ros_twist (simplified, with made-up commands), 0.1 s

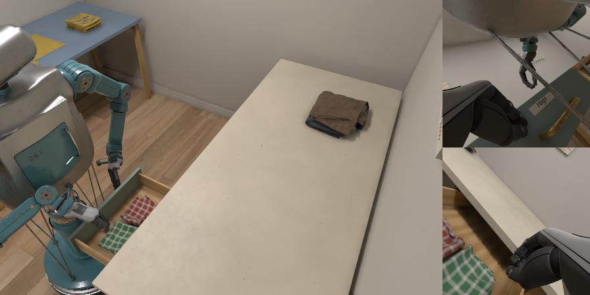R 332 -42 802, 23 7 -97, 94 25 24, 9, tips 19 48 121, 21 72 125, 4 72 125. L 194 164 724, 62 -53 -58, -44 37 -82, 0, tips 14 -39 124, 21 -48 125, 4 -49 125. Base. Camera 1037 -358 1852, -36 61 -71, 86 51 0

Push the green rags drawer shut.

right_twist: {linear: {x: 0.000, y: 0.000, z: 0.000}, angular: {x: 0.00, y: 0.00, z: 0.00}}
right_gripper: {position: 0.009}
right_thumb: {thumb_x: 0.000, thumb_y: 0.000, thumb_z: 0.000}
right_index: {index_x: 0.000, index_y: 0.000, index_z: 0.000}
right_middle: {middle_x: 0.000, middle_y: 0.000, middle_z: 0.000}
left_twist: {linear: {x: 0.018, y: 0.000, z: 0.000}, angular: {x: 0.00, y: 0.00, z: 0.00}}
left_gripper: {position: 0.000}
left_thumb: {thumb_x: 0.000, thumb_y: 0.000, thumb_z: 0.000}
left_index: {index_x: 0.000, index_y: 0.000, index_z: 0.000}
left_middle: {middle_x: 0.000, middle_y: 0.000, middle_z: 0.000}
cmd_vel: {linear: {x: 0.000, y: 0.000}, angular: {z: 0.00}}
